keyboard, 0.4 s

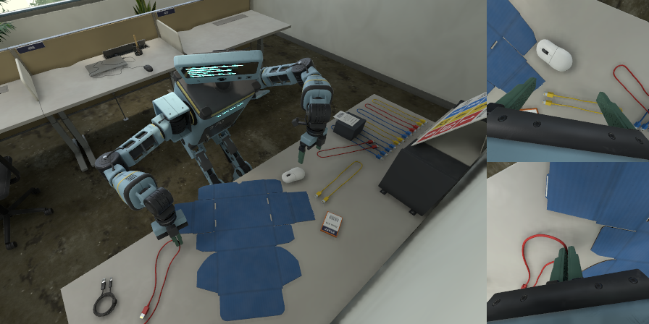R -273 868 387, 13 96 -23, 86 1 50, 4. L 254 760 719, 1 100 -1, 75 0 67, 110. Base. Camera 912, -3 74 67, 100 4 0

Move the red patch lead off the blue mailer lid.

R> a48 f22 w9 q5
